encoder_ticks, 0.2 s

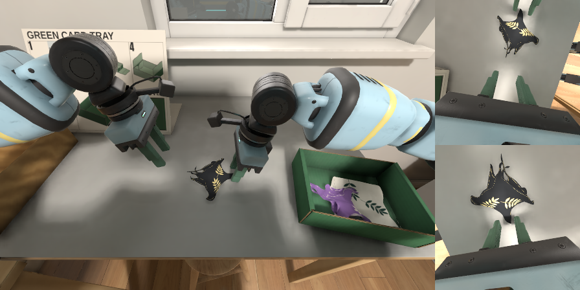R joints 125 29 -84 107 94 -83 -12, 486 -46 805, -2 22 -97, 100 0 -2, 29. L joints 119 41 -68 109 98 -93 -20, 493 130 864, -2 -29 -96, -100 -1 2, 39. Torso joints 251. Base. Head 0 46. Camera 241 1 1152, 70 0 -72, 0 -100 0
3465,2374,1088,3261,3114,1109,1909,29,3404,2510,1280,3293,3164,985,1818,39,251,0,0,2048,2047,2569

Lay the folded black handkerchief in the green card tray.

3463,2365,1077,3258,3103,1101,1914,28,3404,2510,1280,3293,3164,985,1818,39,251,0,0,2048,2047,2568
